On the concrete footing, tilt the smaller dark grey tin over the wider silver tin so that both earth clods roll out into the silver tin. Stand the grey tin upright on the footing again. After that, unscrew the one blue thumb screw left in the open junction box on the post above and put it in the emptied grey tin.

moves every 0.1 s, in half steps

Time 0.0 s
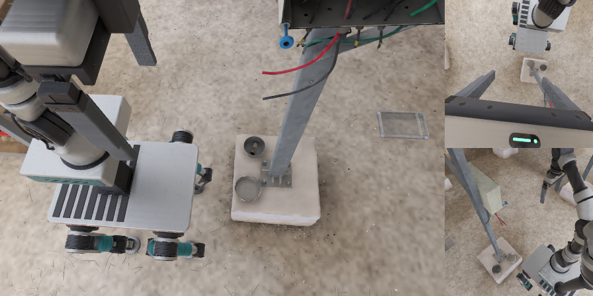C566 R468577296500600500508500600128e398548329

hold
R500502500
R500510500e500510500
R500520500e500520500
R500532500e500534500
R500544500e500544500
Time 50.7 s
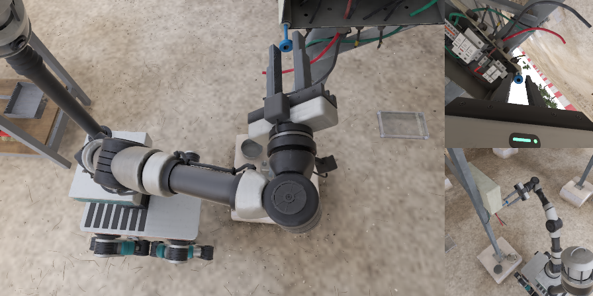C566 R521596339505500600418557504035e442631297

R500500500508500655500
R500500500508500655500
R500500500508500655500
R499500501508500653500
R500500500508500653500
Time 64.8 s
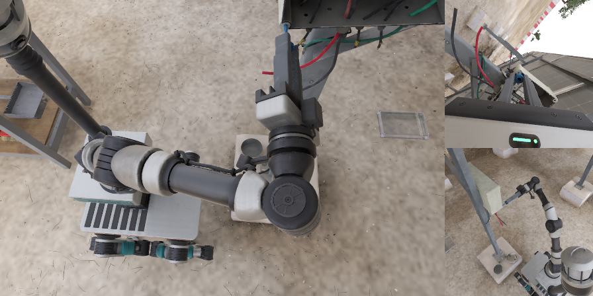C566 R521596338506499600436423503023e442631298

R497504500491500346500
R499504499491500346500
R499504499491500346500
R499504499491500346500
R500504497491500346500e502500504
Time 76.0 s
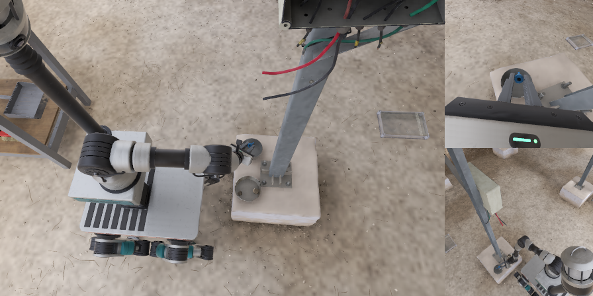C566 R518844404539567563585500447024e483714332

R506532511
R508552515
R508564515
R505566512
R505562510
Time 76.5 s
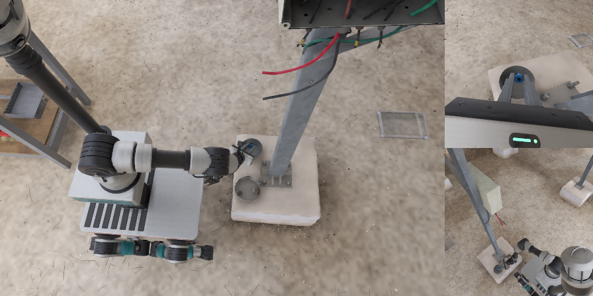C566 R519854407539567563585500448024e481724334

R503554506
R501548501
R500540500
R500530500
R501520501
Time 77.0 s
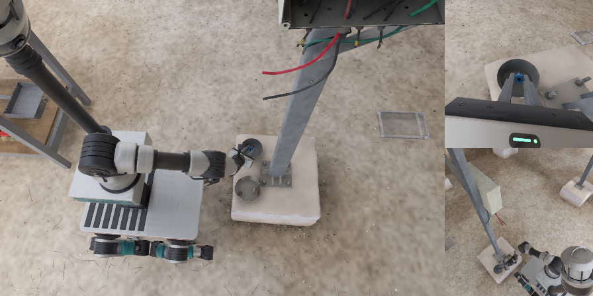C566 R520864408539567563585500448024e477734335

hold
hold
hold
R500500500500500500514
hold
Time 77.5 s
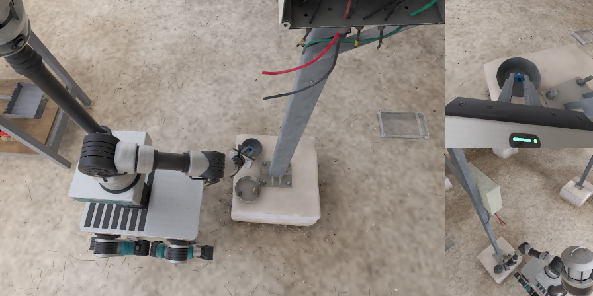C566 R520865408539567563585500447026e476736336

hold
hold
R499496499
R497476494
R494448489
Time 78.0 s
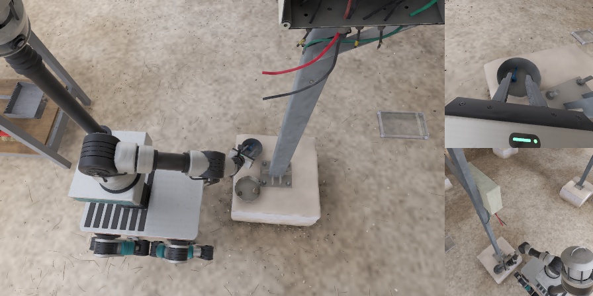C566 R519865408539567563585500448038e477734335

R492420485
R488402481
R486394477
R485394475500500500540
R485400475500498500540
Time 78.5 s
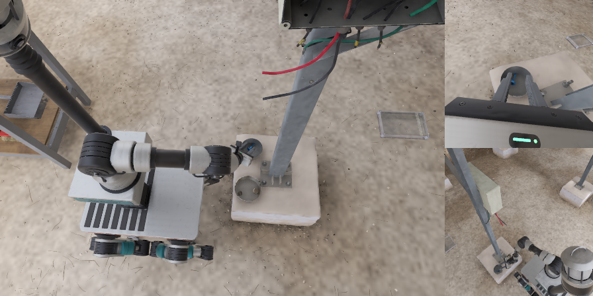C566 R517845404540567563585499447045e483714332

R485408478501498501540e510410471
R488420481501498501540e507422471
R488434484501500501540
R494454489500500500522
hold
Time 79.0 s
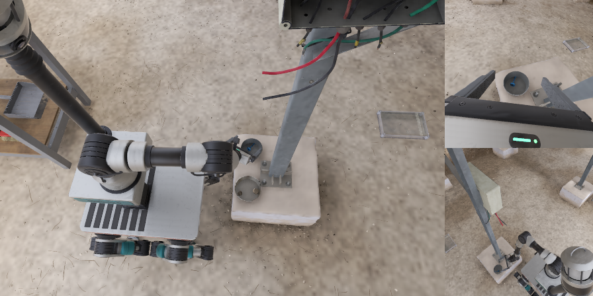C566 R514829400539567563585500448127e484697327

hold
hold
hold
hold
hold
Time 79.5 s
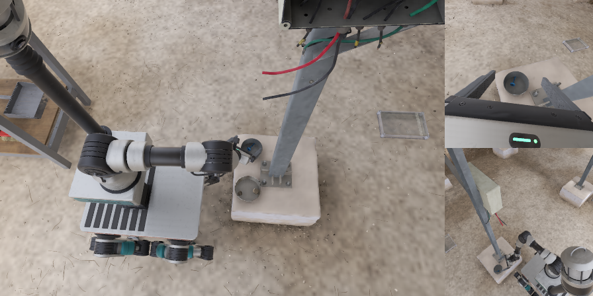C566 R514828399539567563585500448127e484697327

hold
hold
hold
hold
hold
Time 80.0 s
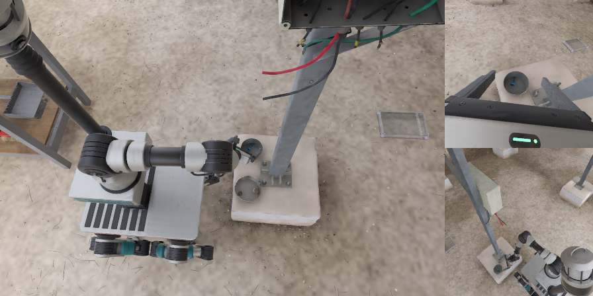C566 R514828399539567563585500448127e484697327

done
